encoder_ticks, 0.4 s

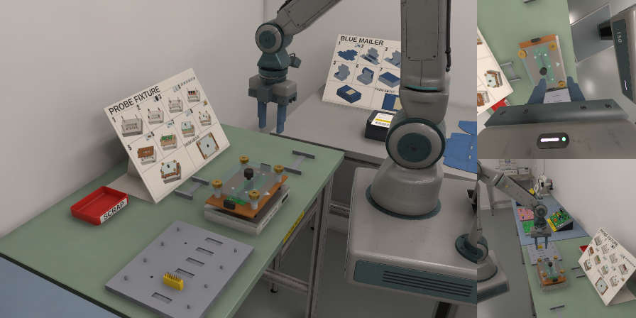R joints 8 3 -6 129 0 48 98, 390 -81 260, 0 0 -100, -93 37 0, 42. Torso joints 611. Base. Camera 204 920 725, 23 -84 -48, -97 -26 0
2137,2077,1979,3520,2049,2597,3160,42,611,0,0,2048

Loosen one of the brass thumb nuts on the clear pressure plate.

2157,2163,1896,3566,2088,2466,3609,42,611,0,0,2048
